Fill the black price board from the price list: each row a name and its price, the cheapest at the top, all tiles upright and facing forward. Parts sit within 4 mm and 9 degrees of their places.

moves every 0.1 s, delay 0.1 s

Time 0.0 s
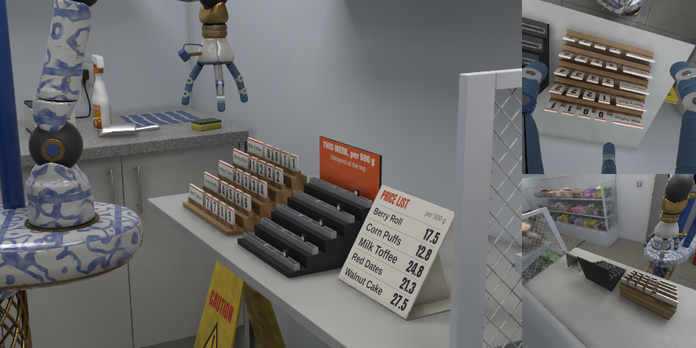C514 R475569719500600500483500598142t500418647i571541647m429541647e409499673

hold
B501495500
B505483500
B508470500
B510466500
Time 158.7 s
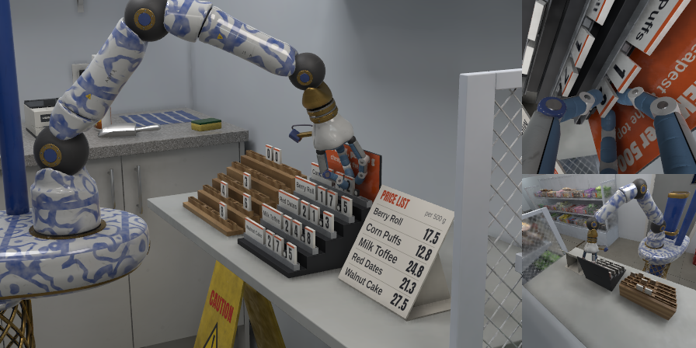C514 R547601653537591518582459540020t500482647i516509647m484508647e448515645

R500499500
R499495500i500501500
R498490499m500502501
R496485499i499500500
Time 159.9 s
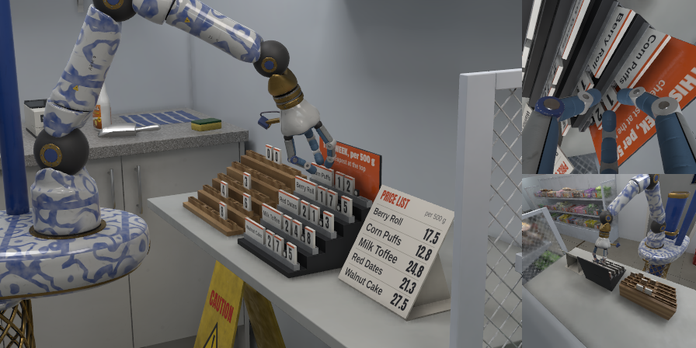C514 R529595664539590518581457540023t500481647i517510647m483510647e431504650

R453512533499500503500
R454512533
R455513532
R454514532500500502500
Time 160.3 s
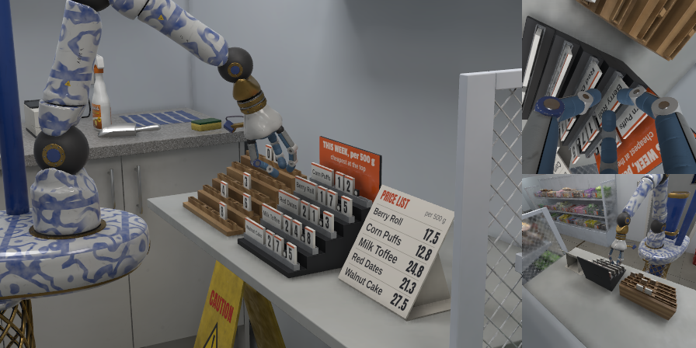C514 R507601679537591517582460540023t500481647i517510647m483510647e415499656

R454515532500500503500
R456517532
R458518530499500502500
R464519525
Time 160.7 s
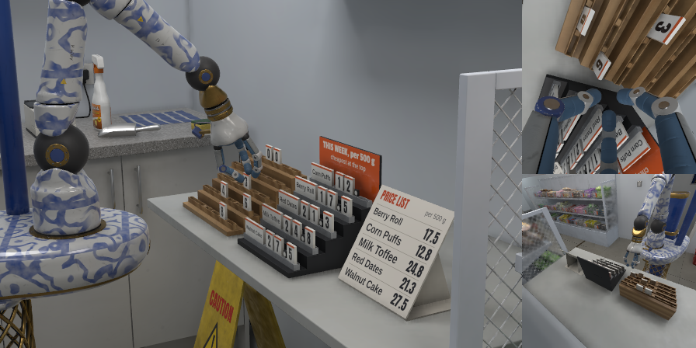C514 R490606691535592517583461540023t500481647i517510647m483510647e408498657

R473519519500499502500
R485517511
R494513505500500501500
R499508501
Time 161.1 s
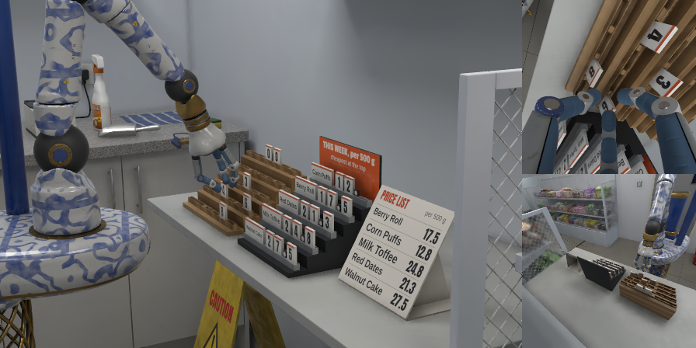C514 R478615699533593516583463541023t500481647i517510647m483510647e409498659

hold
R500500500
hold
R500500500
R500505500
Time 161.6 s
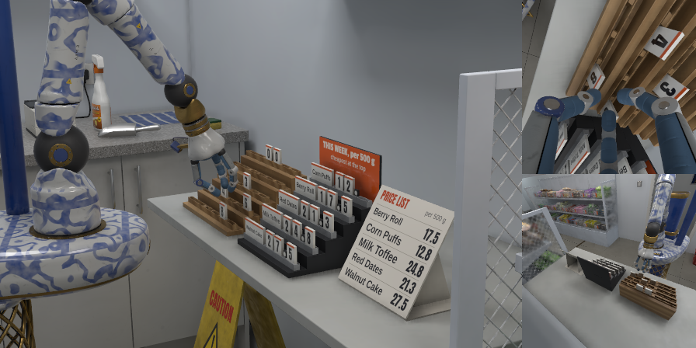C514 R478616699533593516584463541023t500481647i517510647m483510647e410499660

R500510500
R500516500
R500519500t500504500i497498500m503498500
R500518500t500506500i495497500m505497500
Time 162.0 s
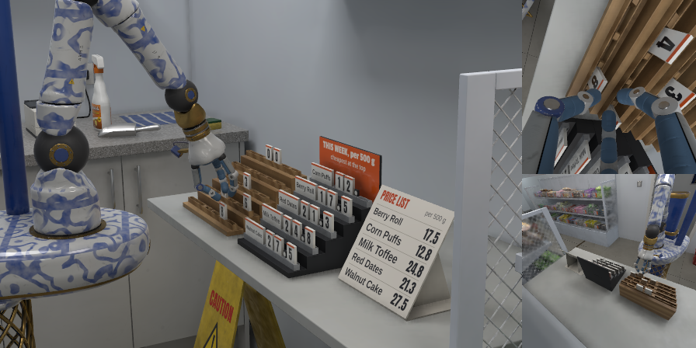C514 R478620699533593516584463541023t500481647i517510647m483510647e413499661

R500514500t500506500i495497500m505497500
R500509500t500506499i494497499m506497499
R500505500t500501499i494496499m506497499
Rm505496499
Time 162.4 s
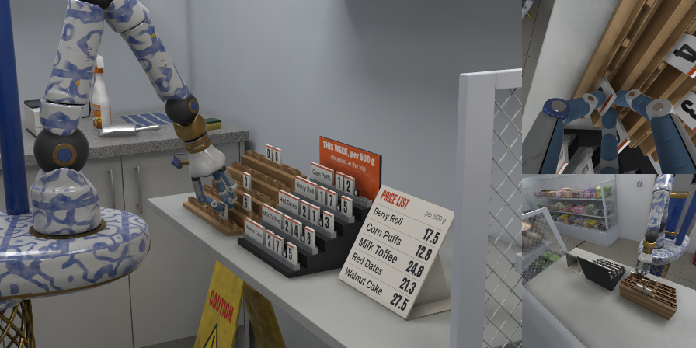C514 R478626699533593516584463541012t500487647i512508647m488508647e419501664

Rt500499500i495496499m505496499
R500500499500499500500i495496499m505496499
Ri497497499m503497499
Rt500512494i485490490m515490490
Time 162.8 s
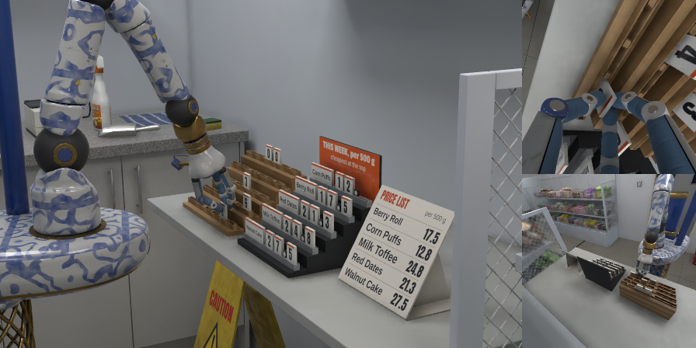C514 R478626699533593516583463541007t500486647i508506648m492506647e419501664

Rt500523486i473483476m527483476
Rt500530479i466479464m534479464
Rm533480466
Ri467480467
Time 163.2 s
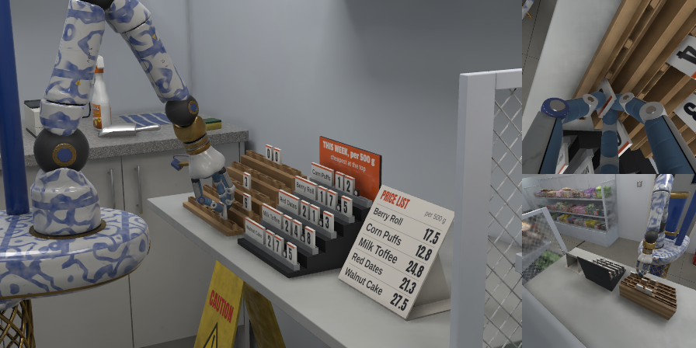C514 R478627699533593516583464541001t500488645i505504646m495504646e419501664

R501499501t500528481
R501495501
R501489500
R501481499
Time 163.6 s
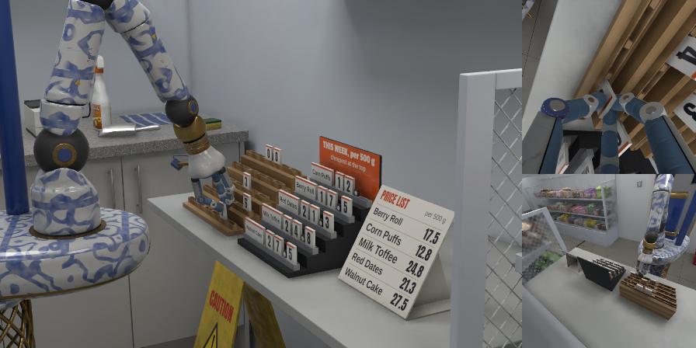C514 R478626699532593516583464541001t500488645i505504646m495504645e419501663

R503475496
R509473487
R518473478500500501500
R528474470
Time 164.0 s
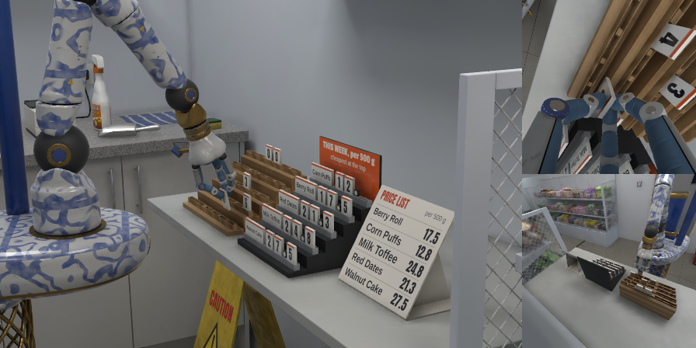C514 R479617697533593516583463541000t500488645i505504646m495504645e411499659

R535477465499500502500
R539480463
R541482463499500502500
R541483464
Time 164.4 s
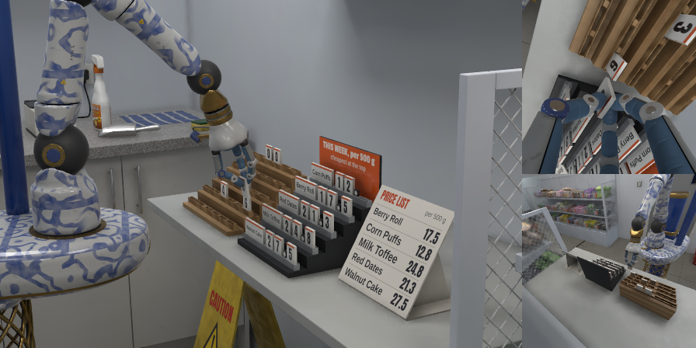C514 R493607683531594516584466541000t500488645i505504646m495504645e411499656

R542484464498500501500
R543485465498500501500
R544486465
R544487466499501501500
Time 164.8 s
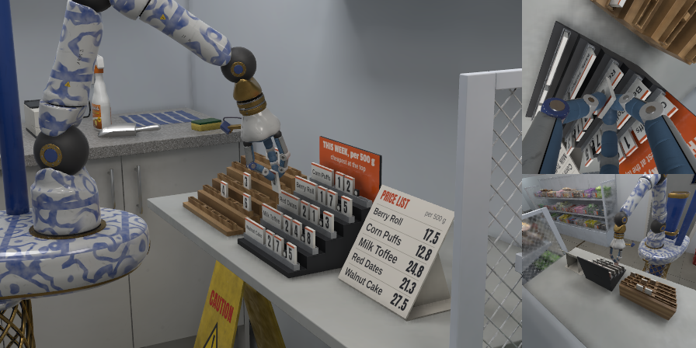C514 R510600668528595515585469542000t500488645i505504646m495504645e422501652

R544487467499501501500
R545488467498500501500
R546489468499500501500
R546491470499501501500
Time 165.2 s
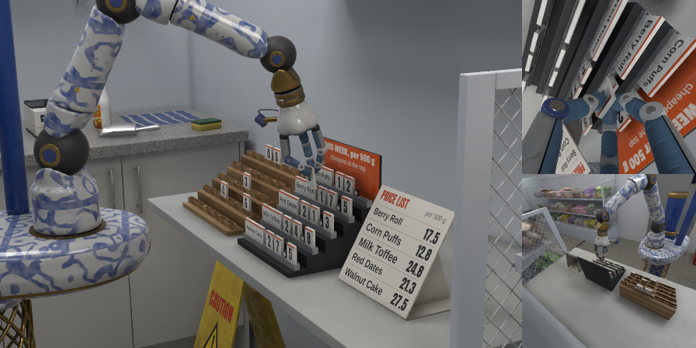C514 R532594653525596513586472542000t500488645i505504646m495504645e441510646

R545494472
R539499478499500500500
R531504484
R519507491
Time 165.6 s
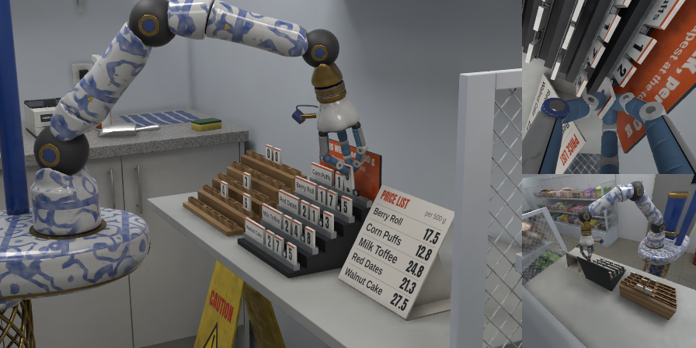C514 R549593642523597512587474542000t500488645i505504646m495504645e456521641

R509508497
R503505500
hold
hold
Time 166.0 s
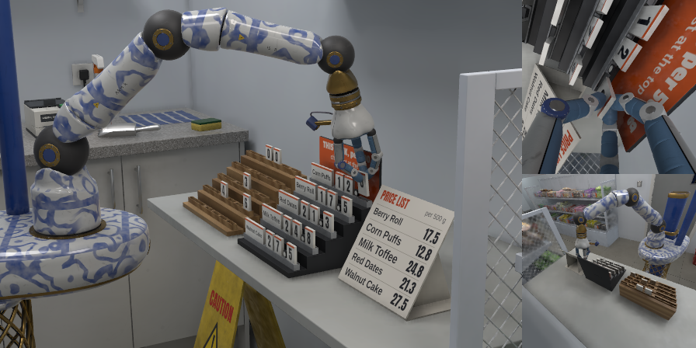C514 R553596641524596512587474542000t500488645i505504646m495504645e458524641

hold
hold
R500502500500499500500
R499503500501499500500
R499505500501499500500
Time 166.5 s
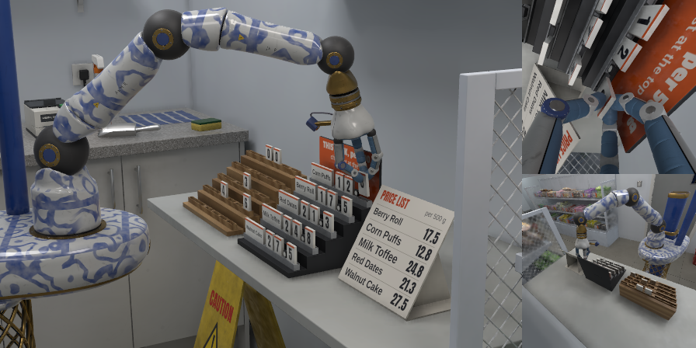C514 R553596641524596512586473543000t500488645i505504646m495504645e458524641

R500507500i468481467m532481468
R501509500t500521488i476485478m524485479
R501509500t500508496i493495493m507495493
R500506500t500498501i507503501m493503501
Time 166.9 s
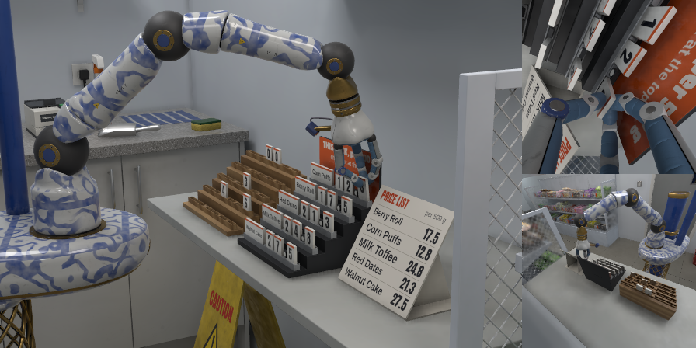C514 R553599641524596513586473543000t500488645i505504645m495504645e458524640

R500504500t500497501i508504501m492504501
R500502500t500497501i508503502
Ri506502501m495502501
R499500500502500498500i502501500
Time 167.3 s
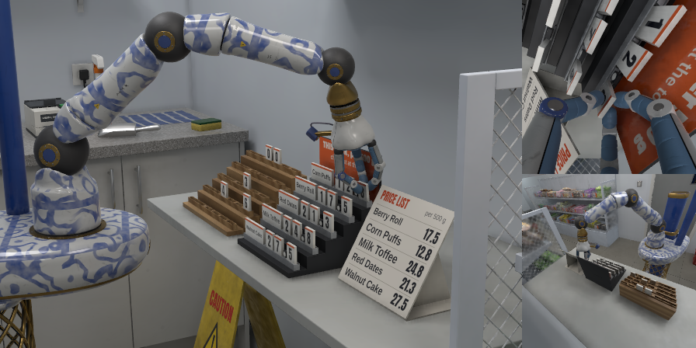C514 R553601641524596513586473543013t500485647i512507646m488507646e459525640

R499500499503500495500m499500500
R499499499504500491500e486489488
R499499500505500489500t500497500i503501500m498501500
R499499500504500491500
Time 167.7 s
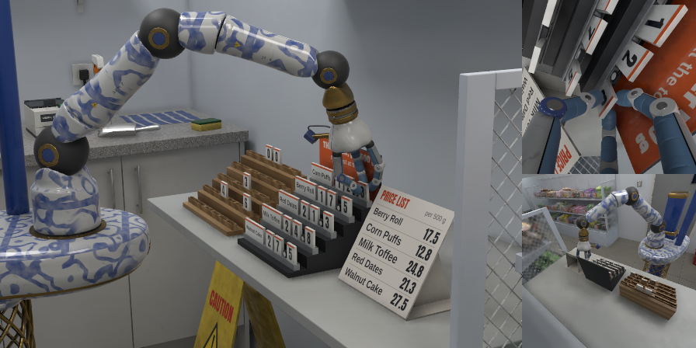C514 R553601641530594516584466542017t500484647i514508646m486508646e455522638

R500500500503500495500
Rm499501500
R500499499
R499495499
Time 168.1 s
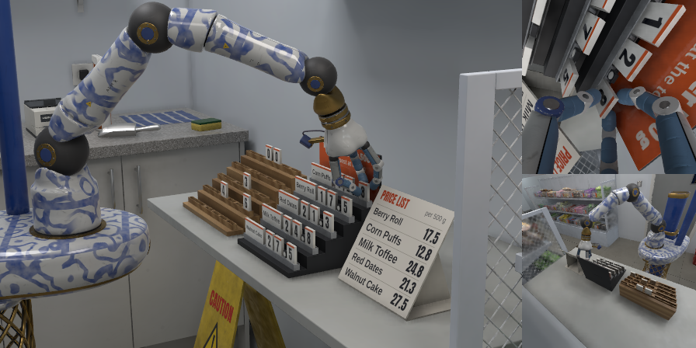C514 R553601641538590521581457540022t500481647i517509646m484509646e452520635

R498491499
R496486499
R494482498
R490477495
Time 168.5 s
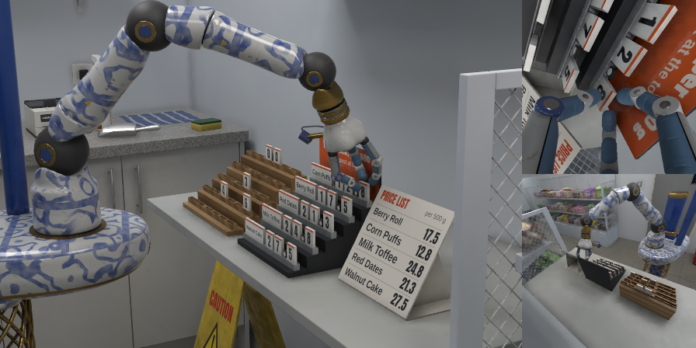C514 R552598641538590521581457540022t500481647i517509646m484510646e450518635

R486473492
R477468489
R470465486t500497500i502502500m497501500
R467464484t500492500i507504500m492504500
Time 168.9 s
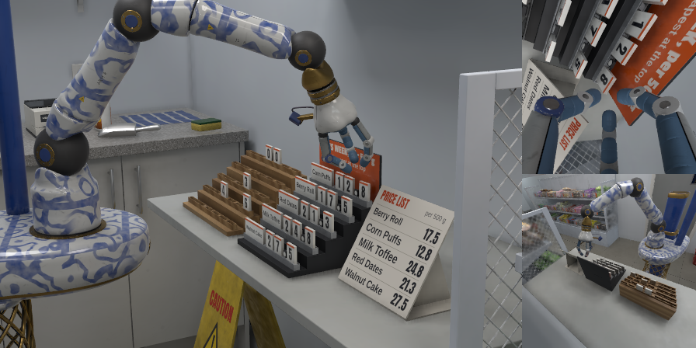C514 R546587637538590521580456540022t500481647i517509646m484510646e443513635

R468467484t500487500i512507500m488507500
R472473486t500484499i514508500m486508500
R477480489t500489499
R484491492t500494500m494504500
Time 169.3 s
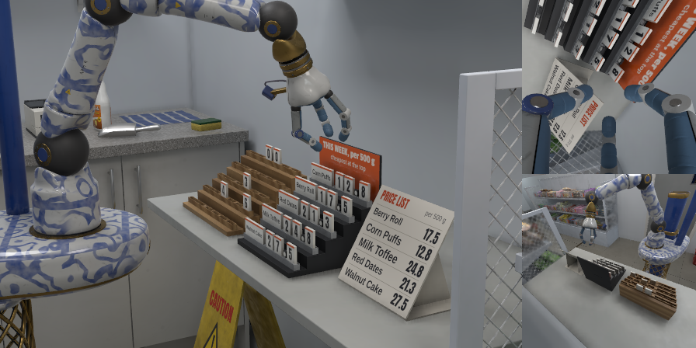C514 R533573631539590521580456540047t500468647i527516646m473516646e430506637

R490500495
R495506497
R498509499
hold
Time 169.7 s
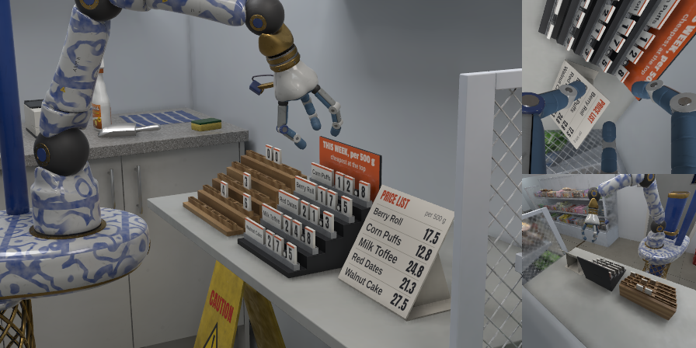C514 R528572629538590521581456540060t500462647i533519646m467519646e427504638

hold
R500500500
hold
hold
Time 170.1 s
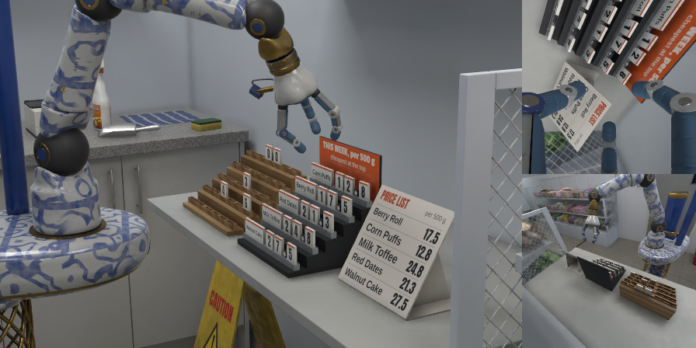C514 R528573629538590521581457540060t500462647i533519646m467519646e427504638

hold
hold
hold
hold
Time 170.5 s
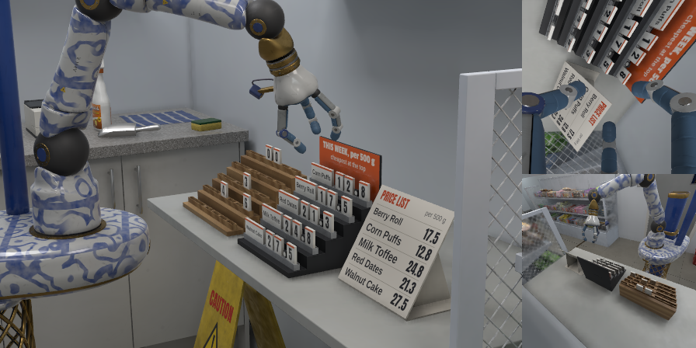C514 R528573629538590521581457540060t500462647i533519646m467519646e427504638

hold
hold
hold
hold
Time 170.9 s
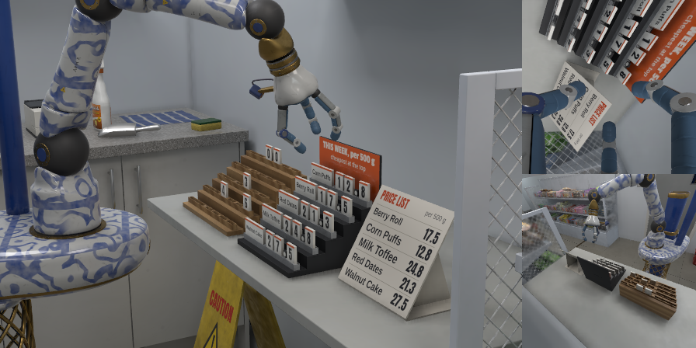C514 R528573629538590521581457540060t500462647i533519646m467519646e427504638

done
